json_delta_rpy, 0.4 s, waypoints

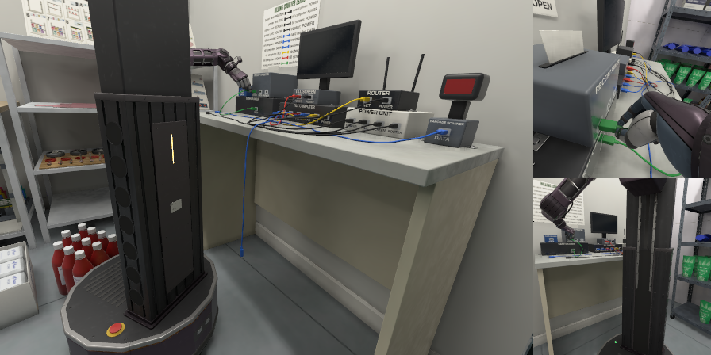R -100 -588 970, -33 -41 -85, -79 61 1, 0, tips 10 36 102, 13 49 105, 6 37 53, -8 34 48, -18 34 43. Base. Camera -684 530 939, 36 -88 -31, -92 -40 6

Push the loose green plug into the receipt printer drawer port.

{"arm": {"position": {"x": -2.7, "y": -8.9, "z": 0.7}, "rotation": {"roll": -0.3, "pitch": 0.1, "yaw": 0.4}, "thumb": {"thumb_x": 4.8, "thumb_y": 12.0, "thumb_z": -5.1}, "index": {"index_x": 2.9, "index_y": -16.7, "index_z": -6.8}, "middle": {"middle_x": 0.0, "middle_y": 0.8, "middle_z": -1.0}, "ring": {"ring_x": -1.0, "ring_y": 1.0, "ring_z": -1.0}, "little": {"little_x": 0.3, "little_y": 0.3, "little_z": -0.3}}, "base": {"forward": -0.1, "left": -0.2, "turn_left": 0.0}}
